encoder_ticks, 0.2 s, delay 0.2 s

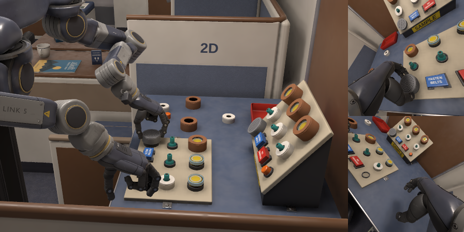R joints 94 104 -110 136 63 -33 35, 341 -251 131, 0 0 -100, 94 34 0, 68, tips 15 5 124, 24 88 126, 6 88 126, -10 40 66, -22 39 59. L joints 52 61 -120 132 14 -101 105, 335 155 48, -1 0 -100, -94 -34 1, 50, tips 15 -15 124, 24 -80 125, 5 -79 125, -10 -43 57, -22 -42 52. Torso joints 619. Base. Camera 490 -989 699, -6 89 -46, 100 7 0
3117,3227,800,3593,2770,1669,2450,68,15,5,124,24,88,126,6,88,126,-10,40,66,-22,39,59,2640,2737,679,3555,2202,895,3239,50,15,-15,124,24,-80,125,5,-79,125,-10,-43,57,-22,-42,52,619,0,0,2048

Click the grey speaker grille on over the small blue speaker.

3113,3225,799,3590,2769,1667,2451,68,15,5,124,23,88,125,6,89,126,-10,40,66,-21,39,60,2648,2731,626,3519,2167,939,3263,35,20,-63,106,21,-53,119,6,-53,116,-10,-43,56,-22,-42,51,620,0,0,2048
